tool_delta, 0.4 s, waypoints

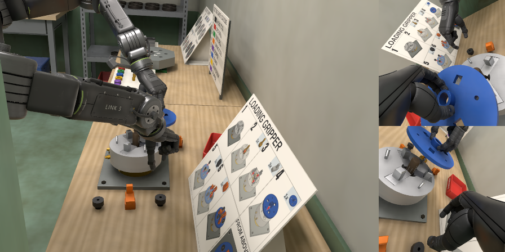R -43 477 793, 3 100 -2, 45 0 89, 25, tips 12 13 105, 12 64 105, 5 37 62, -8 34 55, -18 33 50. L -83 430 988, 0 100 1, -74 0 67, 25, tips 14 -20 104, 20 -57 105, 6 -57 105, -8 -36 47, -18 -35 43. Base. Camera 1447, 3 43 90, 100 -7 0

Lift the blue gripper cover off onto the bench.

R561572472499503452486t500508499i501491500m500500499l501500500 L391538515500499466485t502479494i499510497m499511496r500500500l500500500 B500500500
